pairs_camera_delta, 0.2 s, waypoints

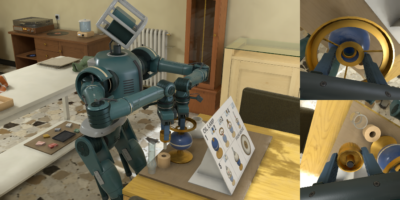R 63 146 1418, 0 92 38, -18 -38 91, 46. L 147 124 1573, 0 92 38, 4 38 -92, 55. Base. Camera 894, 0 -92 -38

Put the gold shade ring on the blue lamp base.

R: position x=+0 y=+0 z=+0 grip=-8 | L: position x=+0 y=+3 z=+4 grip=-10 | base forward=+0 left=+0 turn_left=+0.0
